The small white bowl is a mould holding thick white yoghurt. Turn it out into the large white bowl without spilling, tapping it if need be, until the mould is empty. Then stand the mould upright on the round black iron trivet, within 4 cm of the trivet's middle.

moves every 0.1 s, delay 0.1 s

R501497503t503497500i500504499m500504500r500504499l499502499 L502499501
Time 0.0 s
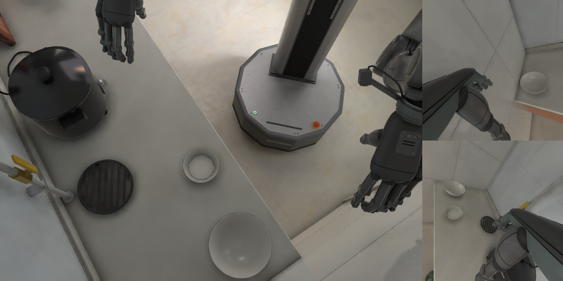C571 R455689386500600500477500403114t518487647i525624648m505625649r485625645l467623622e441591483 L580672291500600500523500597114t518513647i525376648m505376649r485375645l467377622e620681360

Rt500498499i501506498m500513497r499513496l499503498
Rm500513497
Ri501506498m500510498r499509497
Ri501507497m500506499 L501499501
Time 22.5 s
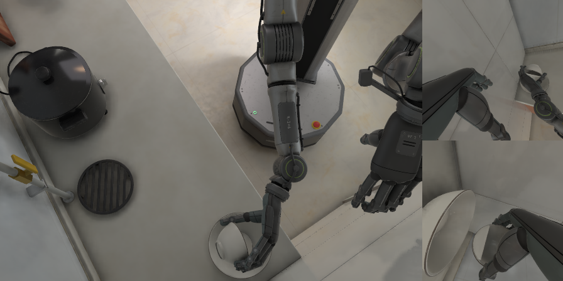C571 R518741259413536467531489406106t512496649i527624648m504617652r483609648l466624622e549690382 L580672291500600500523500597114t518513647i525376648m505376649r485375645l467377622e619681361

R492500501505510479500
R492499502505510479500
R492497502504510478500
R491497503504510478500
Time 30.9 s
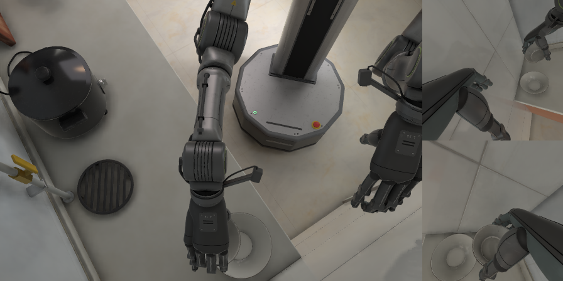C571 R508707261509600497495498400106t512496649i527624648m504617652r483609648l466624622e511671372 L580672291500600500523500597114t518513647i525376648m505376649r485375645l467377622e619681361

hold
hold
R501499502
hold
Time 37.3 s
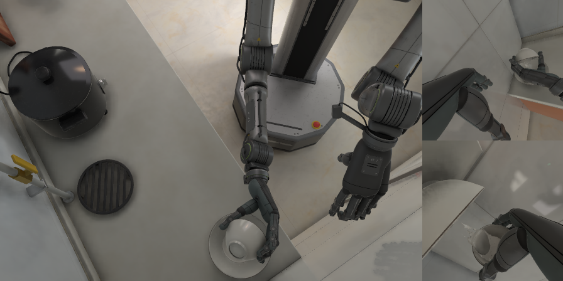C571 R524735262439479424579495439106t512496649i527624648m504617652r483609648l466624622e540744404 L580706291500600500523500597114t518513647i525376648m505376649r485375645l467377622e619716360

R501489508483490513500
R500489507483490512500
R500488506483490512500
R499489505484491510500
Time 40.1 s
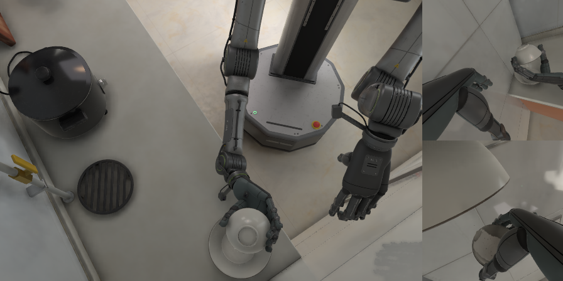C571 R525727265466438429591498458106t512496649i527624648m504617652r483609648l466624622e528739398 L580706291500600500523500597114t518513647i525376648m505376649r485375645l467377622e619716361

hold
hold
hold
hold
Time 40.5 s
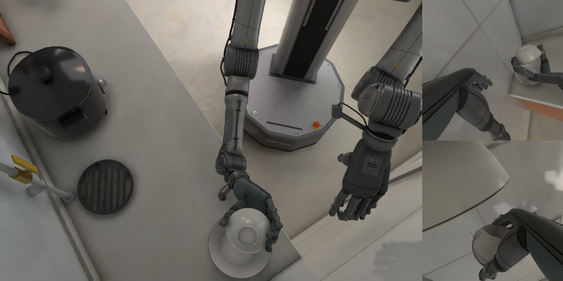C571 R525727265466438429591498458106t512496649i527624648m504617652r483609648l466624622e528739398 L580706291500600500523500597114t518513647i525376648m505376649r485375645l467377622e619716361

hold
hold
hold
hold
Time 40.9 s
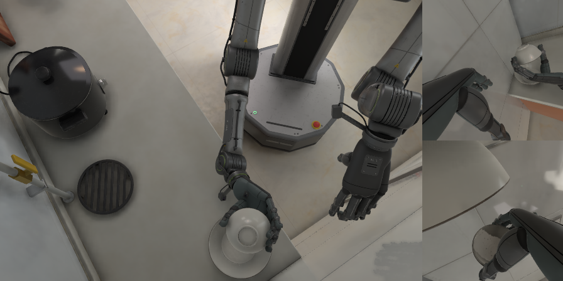C571 R525727265466438429591498458106t512496649i527624648m504617652r483609648l466624622e528739398 L580706291500600500523500597114t518513647i525376648m505376649r485375645l467377622e619716361

hold
hold
hold
hold
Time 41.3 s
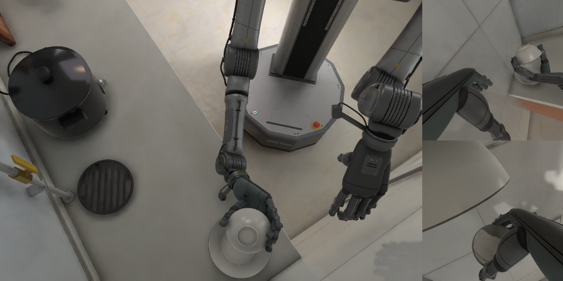C571 R525727265466438429591498458106t512496649i527624648m504617652r483609648l466624622e528739398 L580706291500600500523500597114t518513647i525376648m505376649r485375645l467377622e619716361

hold
hold
R501501500504502497500
R502504499509505494500
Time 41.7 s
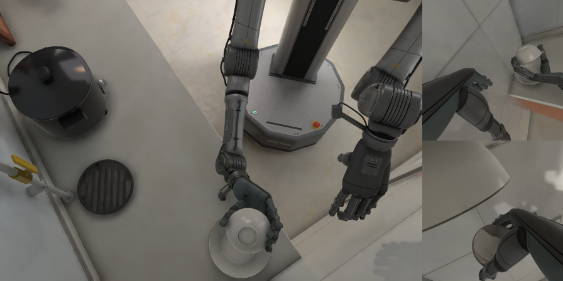C571 R524727265465439429590498457106t512496649i527624648m504617652r483609648l466624622e529739399 L580706291500600500523500597114t518513647i525376648m505376649r485375645l467377622e619716361

R503507499514508491500
R503508499518510489500
R502509498520511487500
R501509496521511485500
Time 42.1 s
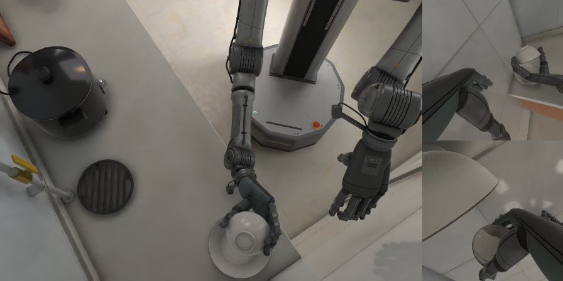C571 R524731263451458424585496447106t512496649i527624648m504617652r483609648l466624622e535743404 L580706291500600500523500597114t518513647i525376648m505376649r485375645l467377622e619716361

R500508495521512483500
R499507495521512482500
R498506495521512481500
R497504495520512481500
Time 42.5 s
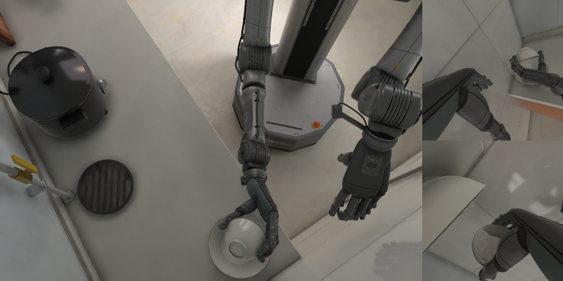C571 R523736261435488425576494435106t512496649i527624648m504617652r483609648l466624622e541743403 L580706291500600500523500597114t518513647i525376648m505376649r485375645l467377622e619716360

R496503495519512480500
R494502495518513480500
R493502495518513479500
R493501495517513479500
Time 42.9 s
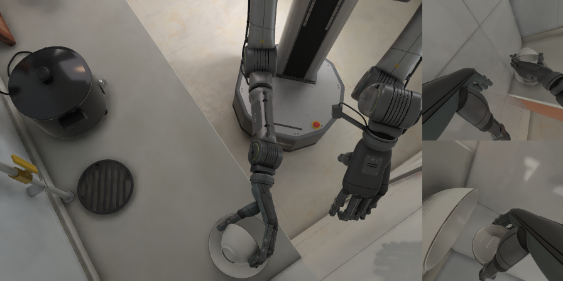C571 R520739259426520436564493423106t512496649i527624648m504617652r483609648l466624622e544739397 L580706291500600500523500597114t518513647i525376648m505376649r485375645l467377622e619716361

R492501495516512478500
R491500495515512478500
R490499496515512477500
R490498497514512476500
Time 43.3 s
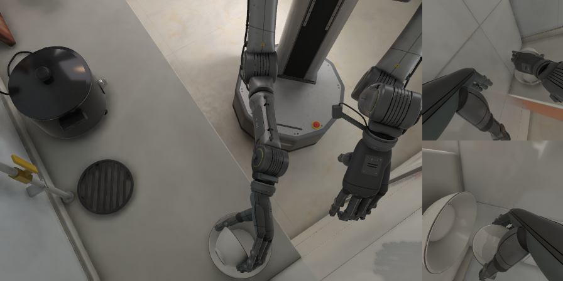C571 R517741258427550453551493414106t512496649i527624648m504617652r483609648l466624622e540731387 L581706291500600500523500597114t518513647i525376648m505376649r485375645l467377622e619716361

R489497498513513476500
R487497500511513476500
R482497504510515476500
R476498509509517477500
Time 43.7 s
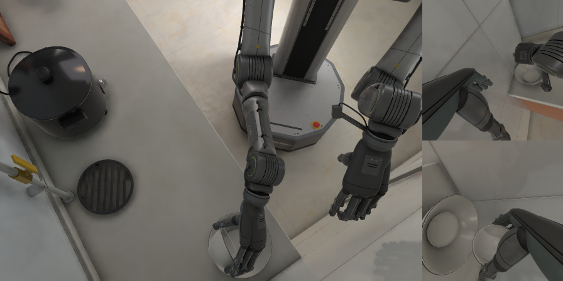C571 R513742258439574472535493406106t512496649i527624648m504617652r483609648l466624622e533722379 L581706291500600500523500597114t518513647i525376648m505376649r485375645l467377622e619716361

R469498514507519478500
R464500517505520478500
R460501520503521479500
R457501521502522480500
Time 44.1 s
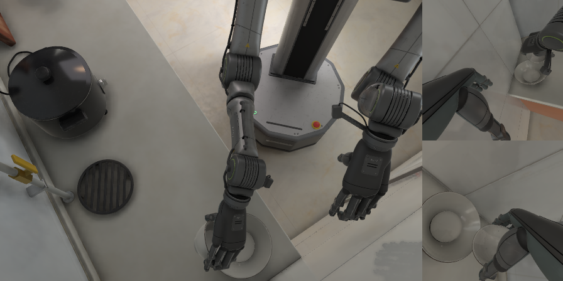C571 R503744264456589490511494401106t512496649i527624648m504617652r483609648l466624622e523717377 L580706291500600500523500597114t518513647i525376648m505376649r485375645l467377622e619716361

R455501523501522481500
R453501524500523481500
R452502525498523482500
R450502526497524483500
